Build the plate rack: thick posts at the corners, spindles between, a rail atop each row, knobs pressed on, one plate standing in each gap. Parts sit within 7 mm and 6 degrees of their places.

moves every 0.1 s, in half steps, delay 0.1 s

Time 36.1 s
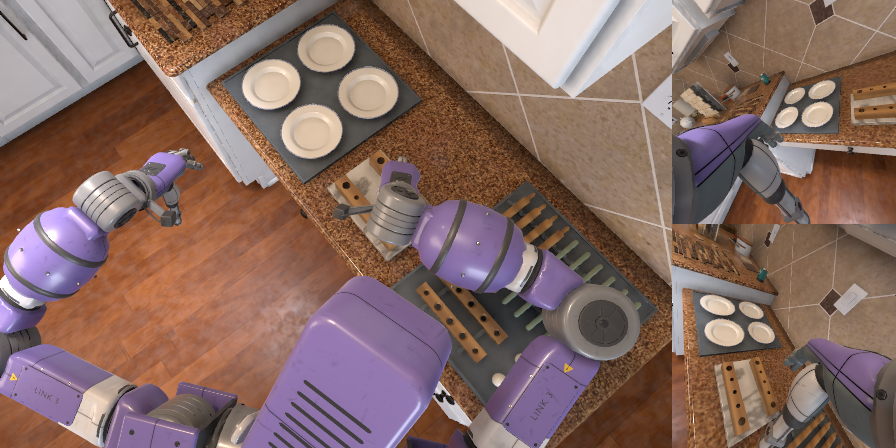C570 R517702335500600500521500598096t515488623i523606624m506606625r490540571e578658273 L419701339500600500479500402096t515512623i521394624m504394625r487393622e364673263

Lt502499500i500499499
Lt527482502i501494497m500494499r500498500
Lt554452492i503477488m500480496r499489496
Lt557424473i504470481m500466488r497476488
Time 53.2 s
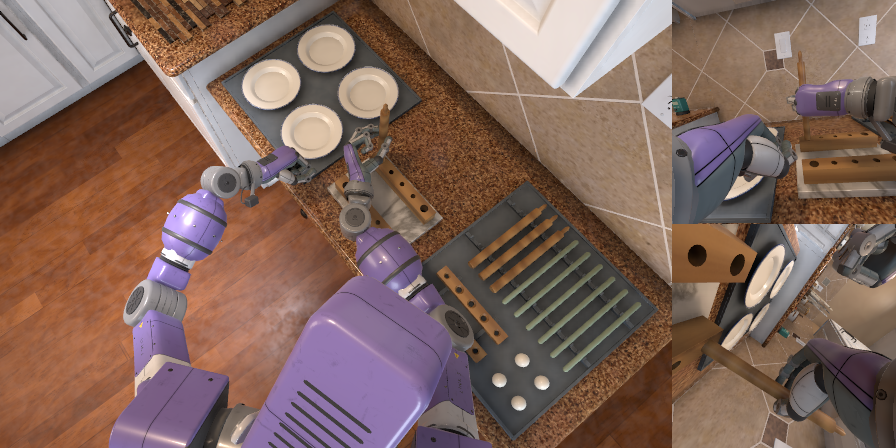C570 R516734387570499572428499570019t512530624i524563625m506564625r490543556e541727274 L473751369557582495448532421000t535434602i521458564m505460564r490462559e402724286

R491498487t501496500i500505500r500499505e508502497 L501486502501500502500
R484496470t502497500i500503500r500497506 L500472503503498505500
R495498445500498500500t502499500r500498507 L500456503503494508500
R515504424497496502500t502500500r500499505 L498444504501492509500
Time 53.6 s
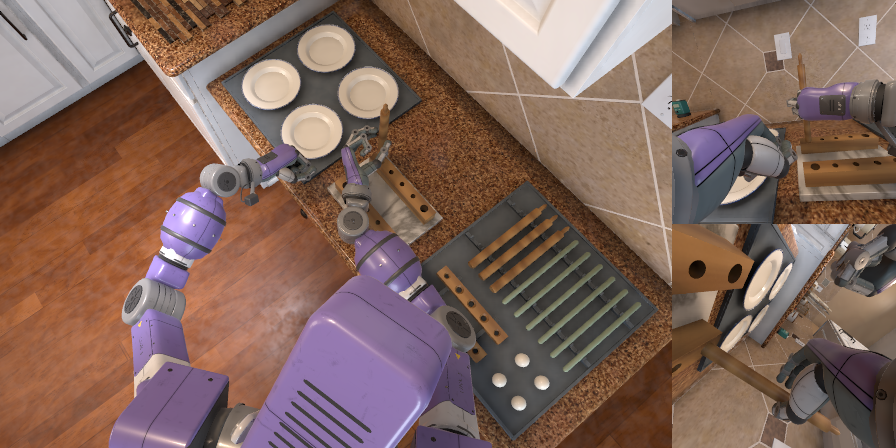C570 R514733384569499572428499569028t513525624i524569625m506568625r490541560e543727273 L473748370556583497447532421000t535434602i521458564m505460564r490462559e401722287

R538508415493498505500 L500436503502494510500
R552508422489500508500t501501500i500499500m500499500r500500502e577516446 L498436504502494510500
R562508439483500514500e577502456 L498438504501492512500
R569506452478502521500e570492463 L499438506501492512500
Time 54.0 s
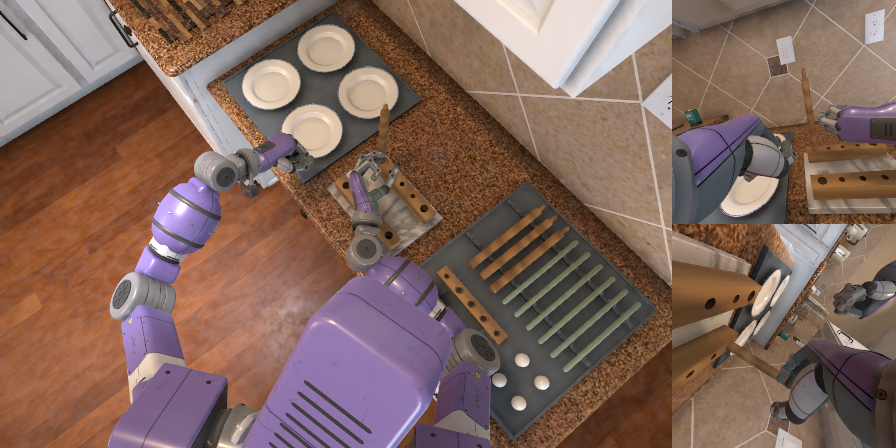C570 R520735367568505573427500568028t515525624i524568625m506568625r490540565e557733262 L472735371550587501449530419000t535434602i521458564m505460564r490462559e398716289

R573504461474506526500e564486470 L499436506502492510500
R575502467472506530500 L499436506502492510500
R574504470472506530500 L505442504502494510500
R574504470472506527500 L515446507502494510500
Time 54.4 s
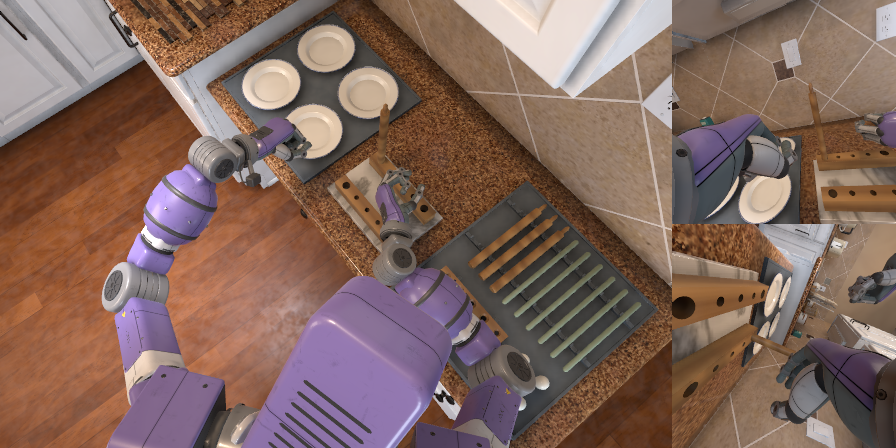C570 R535737358566530569428499570026t515526624i524568625m506568625r490540566e571731255 L472722372542590505452527416000t535434602i521458564m505460564r490462559e397710293

R574504470472506527500 L527454508502492510500
R575504471472504530500 L540464508502492510500
R577504470470504531500 L550470511504492512500
R574504470471506528500 L555474512502494510500
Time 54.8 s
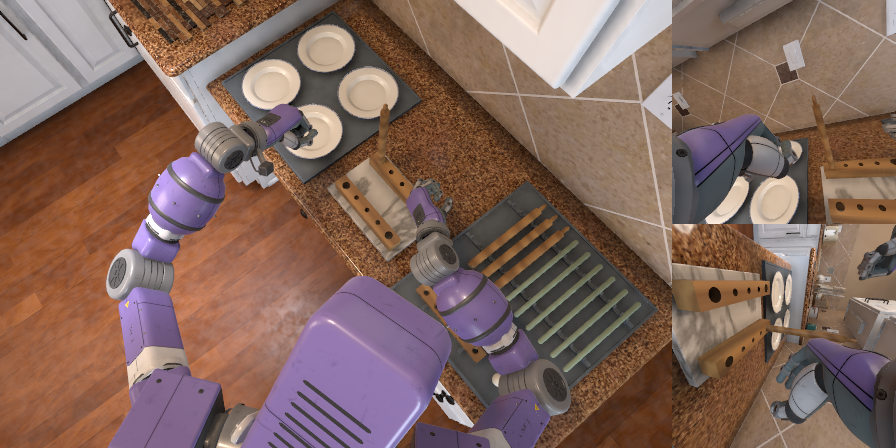C570 R550739351560555558431499572026t515526624i524568625m506568625r490540566e583724249 L476712374535593508455525414000t535434602i521458564m505460564r490462559e402704298

R574508473471506528500 L560474512502494510500e552470532
R573514475472506530500 L560476512501492512500
R571522479472504530500 L558474513504492512500
R573530483472504530500 L560476512504492512500
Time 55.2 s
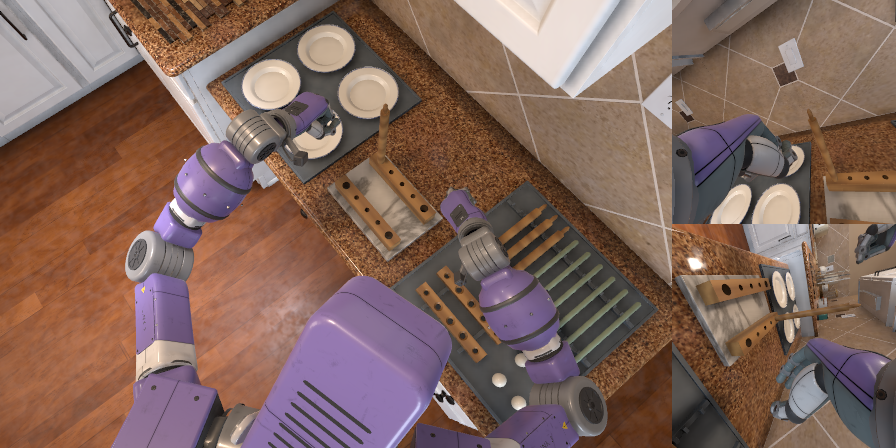C570 R565741345548577542434501575026t515526624i524568625m506568625r490540566e593715243 L488707376527596511457522412000t535434602i521458564m505460564r490462559e413699305

R571534487471506528500 L558478513502492510500
R570538488471506528500 L558482516502492510500
R570540488472506530500 L557490519502492510500
R568540489474504528500 L558496520502492510500
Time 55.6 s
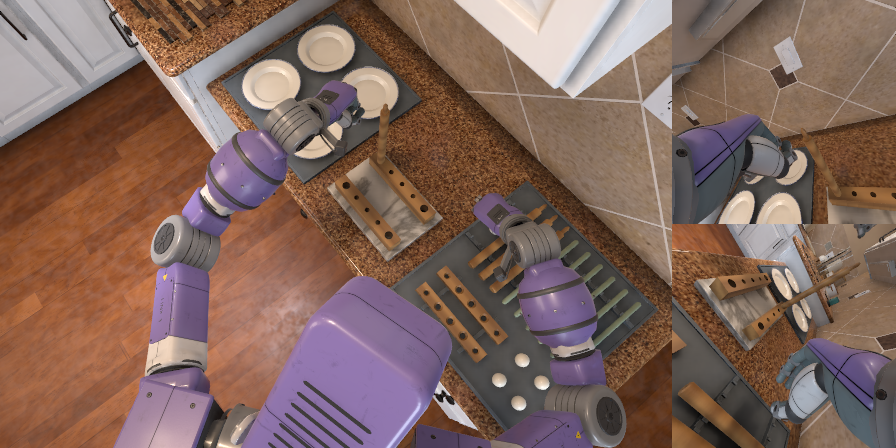C570 R580749341532592522436503577026t515526624i524568625m506568625r490540566e596711241 L500703379518597514460521411000t535435602i521458564m505460564r490462559e427693310

R562546498472504530500 L562502522502494510500
R552552505472504527500 L559504522504494509500
R536548509478504521500 L547506518504494509500
R521538509483504514500 L532504514
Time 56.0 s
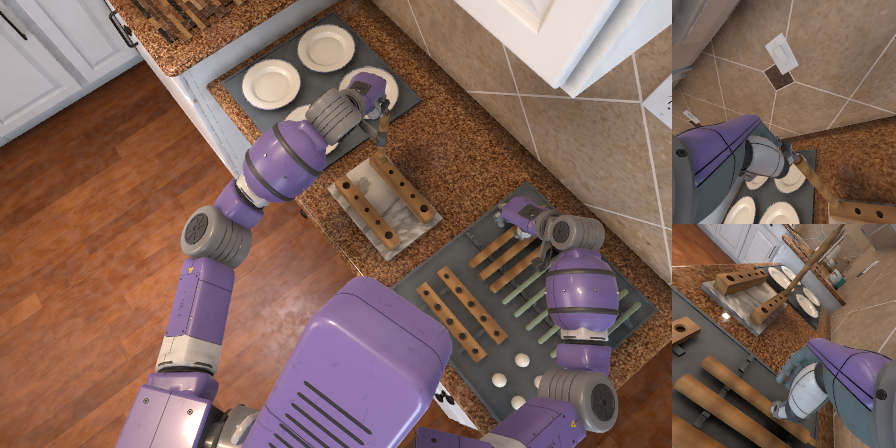C570 R592759339512599503438505578026t515526624i524568625m506568625r490540566e593710249 L512703384510598516463519409000t535435602i521458564m505460564r490462559e442687311

R509522506491502509500 L516500506502498503500
R504508502497502502500 L504498502
L500500500
hold
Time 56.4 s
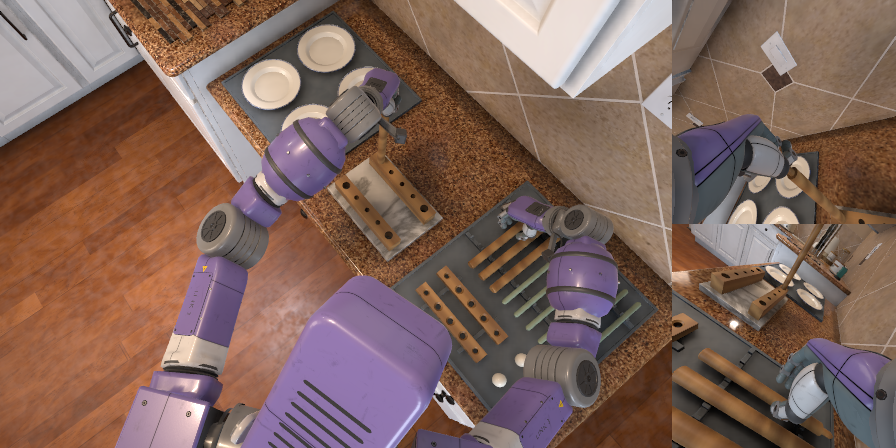C570 R595764340504600495438506579026t515526624i524568625m506568625r490540566e588709257 L517703386506598518465519408000t535435602i521458564m505460564r490462559e449685311

hold
hold
R500502500 L500514500
R500506500 L500526500
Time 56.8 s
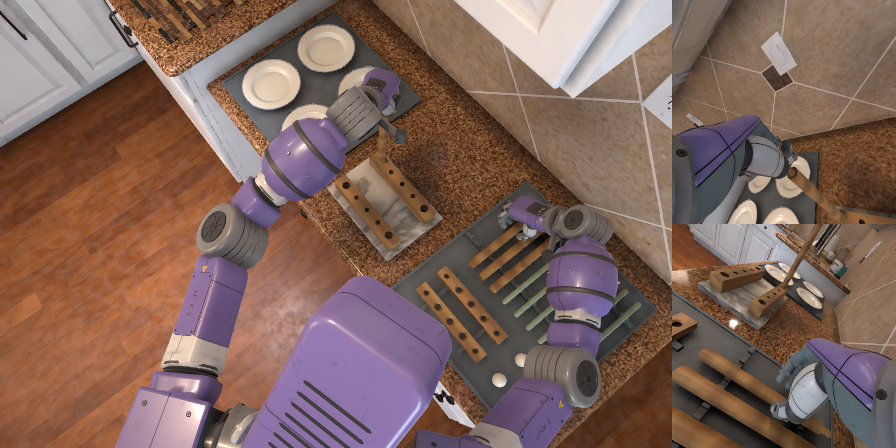C570 R595764340504600495439507579026t515526624i524568625m506568625r490540566e588709256 L517703386507598518465519408000t535435602i521458564m505460564r490462559e449685311

R499512498 L498538501499500498500
R499514498 L498542501
R500514500 L499540498
R500514500 L500532497
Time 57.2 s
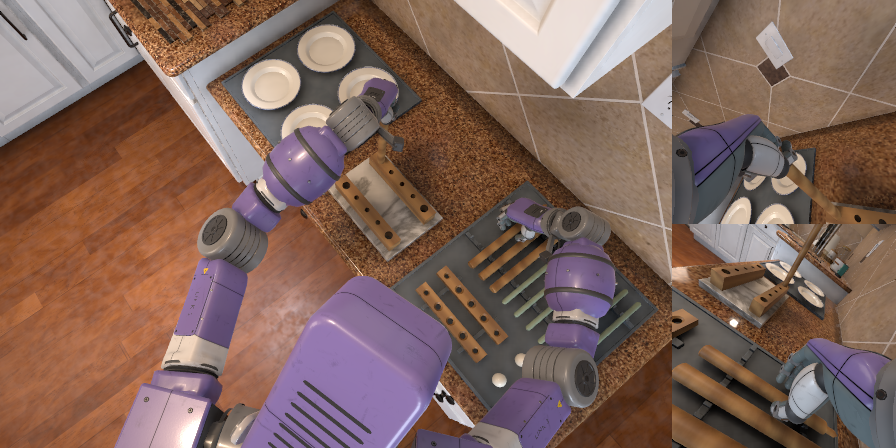C570 R595767340504600495439507579026t515526624i524568625m506568625r490540566e588710256 L517710386508598518465520409000t535435602i521458564m505460564r490462559e448689310

R500514500 L498540497
R501516502 L497546500i500501500
R501514502 L497552500e492518499
R501510502 L499552498
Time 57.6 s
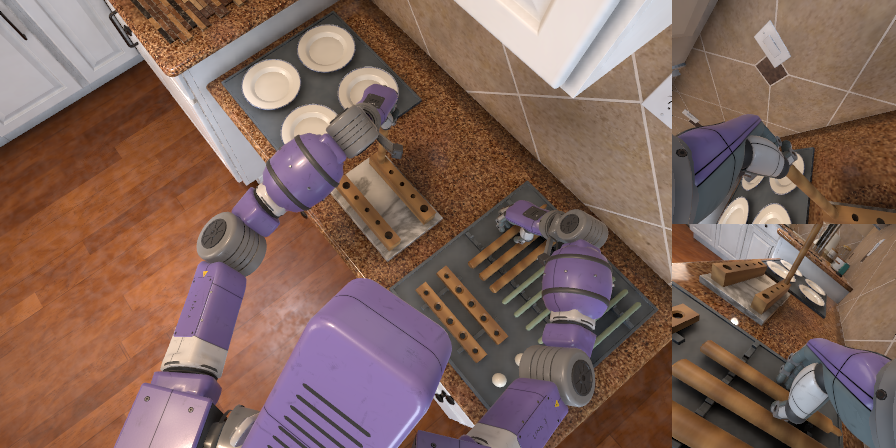C570 R595769340504600495439507579026t515527624i524568625m506568625r490540566e587711257 L517714385508598519465521409000t535434602i521458563m505460563r490462559e447692310

Rt500499500 L499550498m500500501
R501502502 L497550500
Rt500498500 L497544502m500501502
Rt500501500i500497500m500497500 L497544502
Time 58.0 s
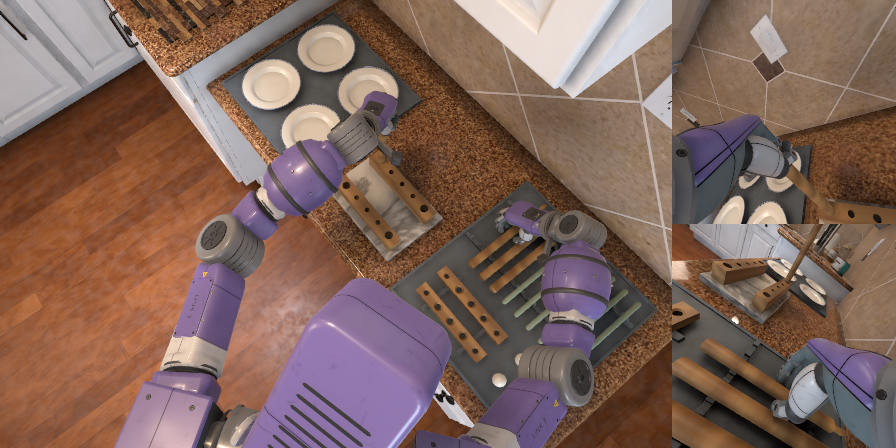C570 R595770340504600495439507579025t515528624i524568625m506568625r490540566e587711257 L517719385509598520465522409000t535435602i520458563m505459563r490462559e445695310

Rt500503500i500495500m500495500 L497546502
Ri500495500m500495500
Rt500503500i500495500m500495500
Rt500503501i499500500m500500499 Li500501501
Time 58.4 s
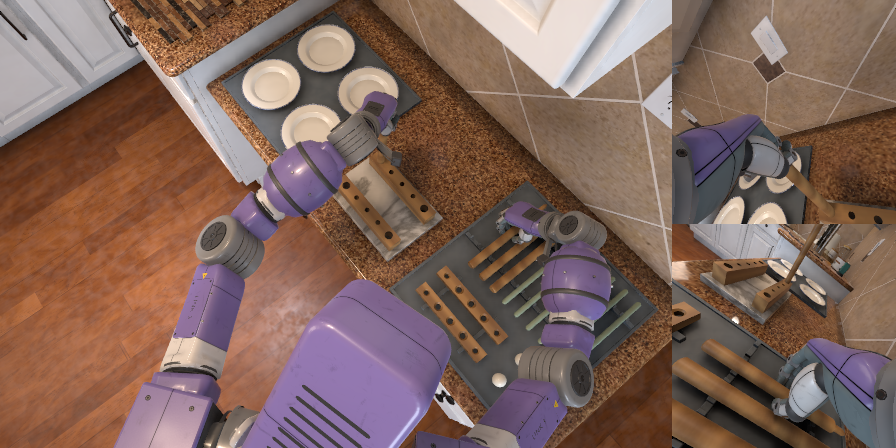C570 R595770339504600495439507579018t515530624i524564626m506564626r490540566e587711257 L517719385509597521465522409000t535435602i520458563m506460563r490462559e445695309

Rt500503500m500500499 Lm500500503
Rt500501499i500497499m500497499
Rt500504498i500494499m500494499r500500499
Rt500508497i499492498m500492498r500500497
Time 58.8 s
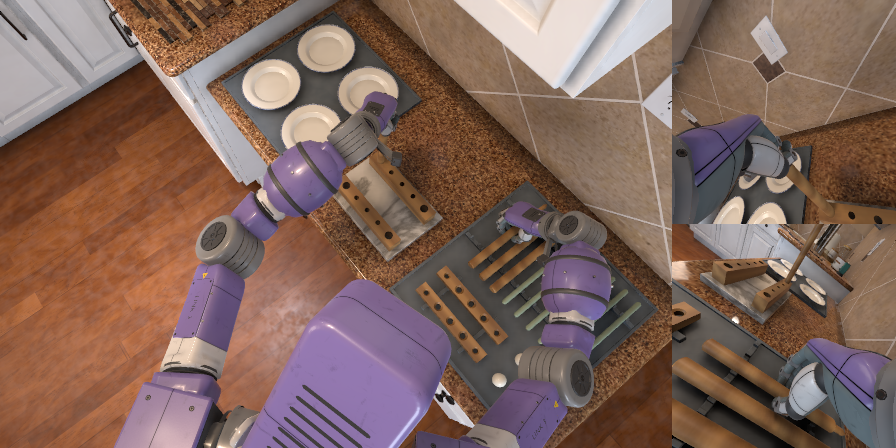C570 R595770339504600495439507579017t515531624i524563626m506564626r490540566e587711257 L517719385509597521465522409000t535435602i520458563m506460564r490462559e445695309

Rt501509497 L496544501
R502500503r500500497 L496540501i501502500
R502488503r500500497 L496524501m499501502
R501474504 L496502501
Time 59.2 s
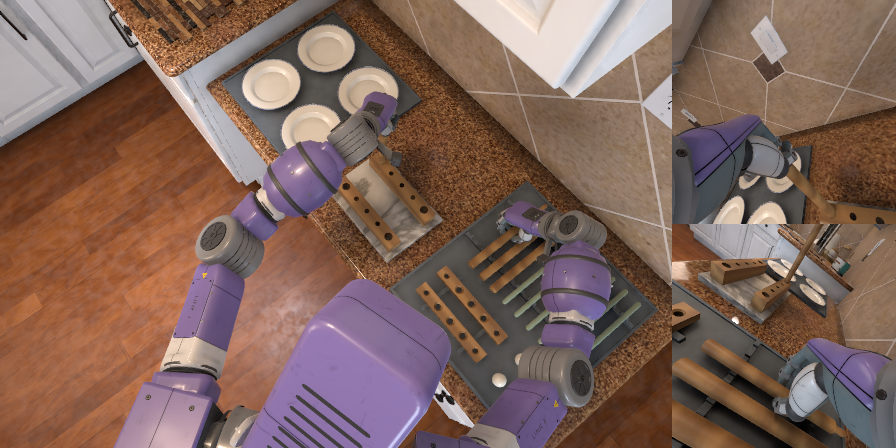C570 R595770340504600495439507579015t515532623i523562625m506562625r490540562e587711257 L517719385509598520465522409000t535435602i520458564m506460564r490462559e445695309

R493458505505498497500t500510498r500500497 L490466500494500502500
R486446505509498491500e527486469 L480432497496502498500
R472446502517498483500r500501497 L455424485499506491500i500499500m500500499
R460450506524496476500 L428442475497510485500m500499498
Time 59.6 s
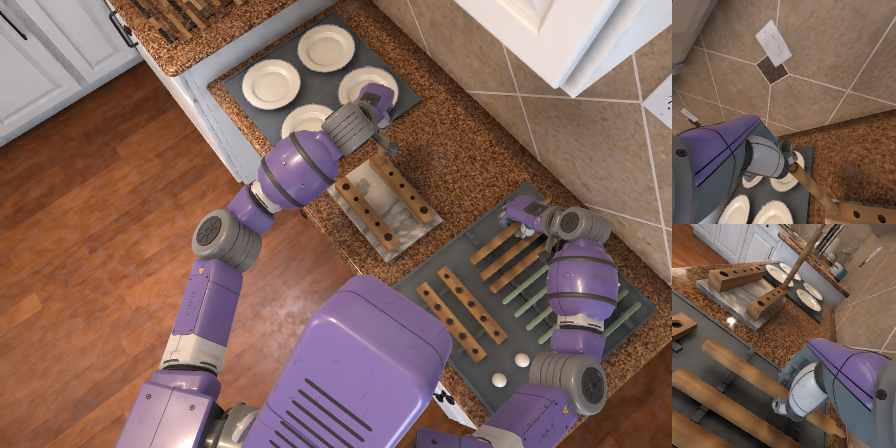C570 R594760341509600499439506579015t515531624i523561625m506561625r490540559e590710253 L514710384509598517464519409000t535435602i521459564m505461566r490462559e444692310

R453456506528494473500 L407472472496512483500
R453454506528494473500t501510497r500501498 L401494474495512482500e387528482
R455456505528494473500 L399516475495514482500
R456456507528494473500 L399530475495514482500
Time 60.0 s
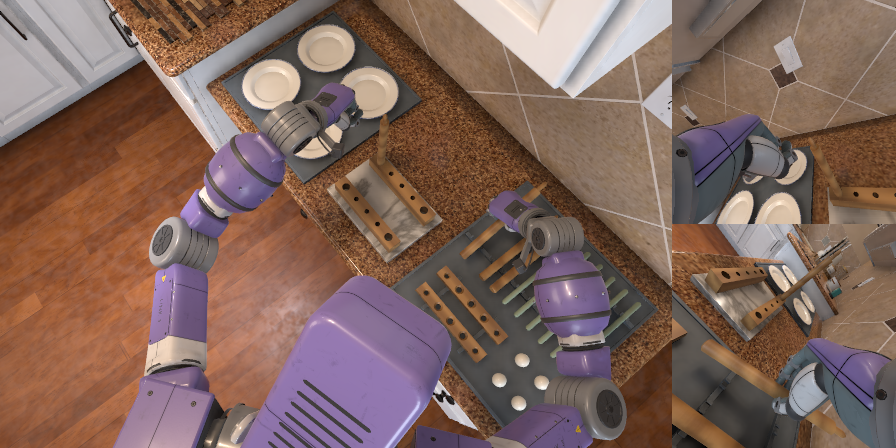C570 R585750343528594519437503577015t515531624i523561625m506561625r490542556e596709244 L496705378522596514459522411000t535435602i521458564m505460564r490462559e424695309

R454458508528494473500 L401544477495514482500
R454458508528496473500 L409554481495512482500
R456460507528496473500 L430566483495512482500
R453462506526494472500 L451580486495514482500
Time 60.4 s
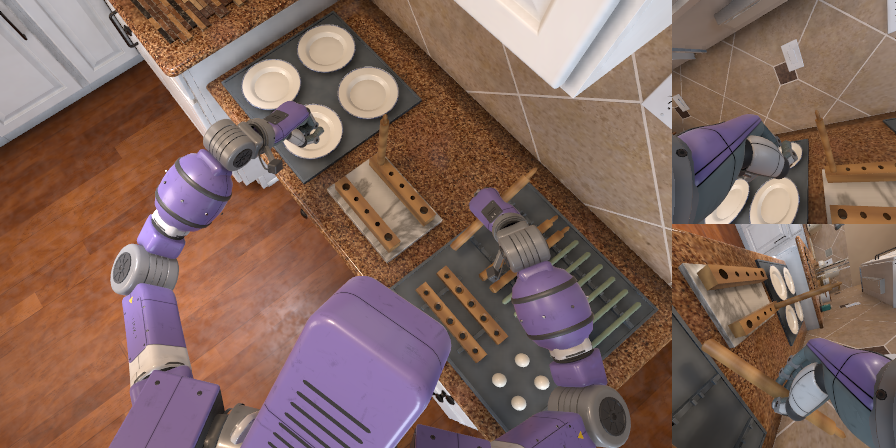C570 R576740345545580539434501575015t515531624i523561625m506561625r490542556e597710241 L476714374536593508454525415000t535435602i521458564m505460564r490462559e403704300

R450470506526494472500 L475592488496514481500
R447476505526496472500 L491604491496512481500
R443482503529496472500 L499612491495512482500
R439484504529496472500 L503608490495512482500
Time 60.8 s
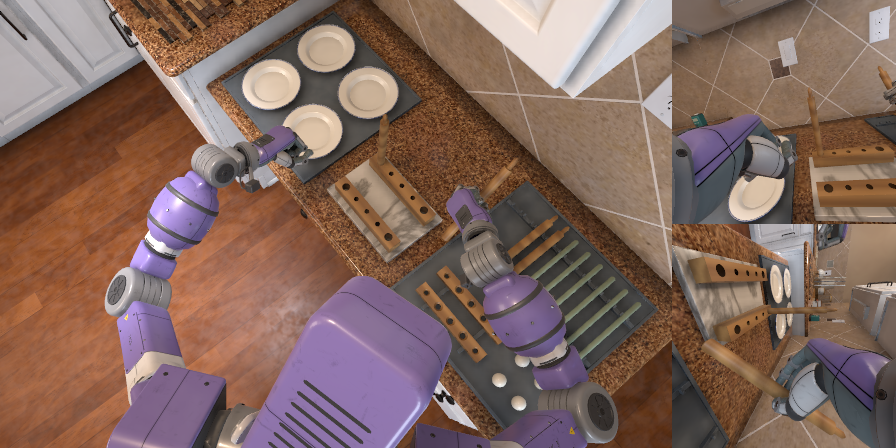C570 R566733347558560555432500573015t515531624i523561625m506561625r490542556e594714241 L472734371549587501449529419000t535435602i521458564m505460564r490462559e397714291

R439488504528496470500 L503588493497510485500
R439486504528494470500 L502564496498506490500
R442488504528494470500 L502532499499504496500
R446494506528496473500 L502512499
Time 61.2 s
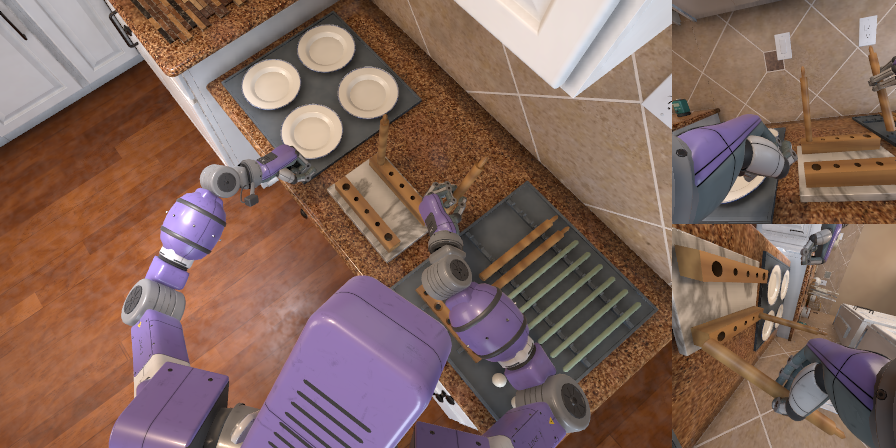C570 R553729348566535567429499570015t515531624i523561625m506561625r490542556e588723244 L473750369557582496448532421000t535435602i521458564m505460564r490462559e401723287

R454502515529496472500
R462512522526496472500
R471518521523496477500 L500500500
R483516517516496484500
